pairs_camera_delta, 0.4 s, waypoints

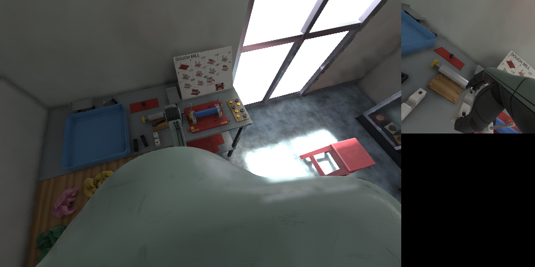R -185 -79 962, -1 45 89, -30 -85 43, 81, tips 20 7 149, 30 108 150, 8 108 150, -13 50 70. Base. Camera 1751, 0 -45 -89

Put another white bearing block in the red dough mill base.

position x=+85 y=-77 z=-20 rotation rx=+0.2 ry=+0.1 rz=+0.3 grip=-14 thumb thumb_x=+3 thumb_y=+44 thumb_z=-7 index index_x=-1 index_y=-23 index_z=-1 middle middle_x=-1 middle_y=-24 middle_z=-4 ring ring_x=+0 ring_y=+1 ring_z=-2 | base forward=+0 left=+0 turn_left=+0.0
